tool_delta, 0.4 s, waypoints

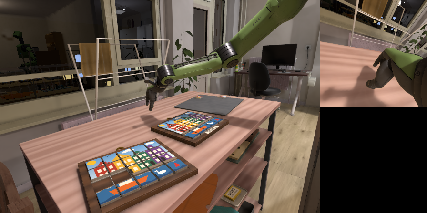R -72 260 896, -25 97 7, -29 -15 95, 34, tips 15 13 124, 15 80 125, 7 44 74, -10 40 66. Base. Camera 335, -1 29 96, 100 5 0

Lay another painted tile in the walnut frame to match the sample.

R450567509489510539499t500500500i500500500m500500500r500499500 B500500500
